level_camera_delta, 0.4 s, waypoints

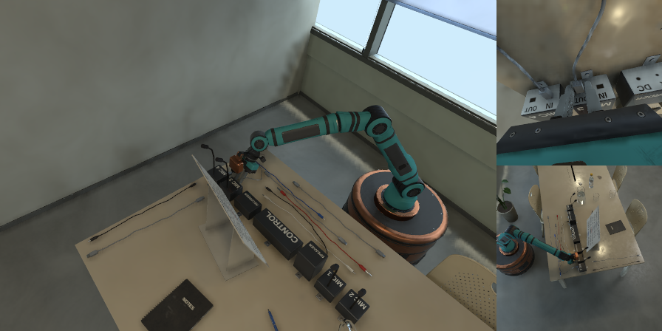R 28 1136 1036, -38 87 -32, 65 0 -76, 22. Base. Camera 1929, 5 71 71, 100 -7 0

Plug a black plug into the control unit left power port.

R535460490500532500500 B500500500
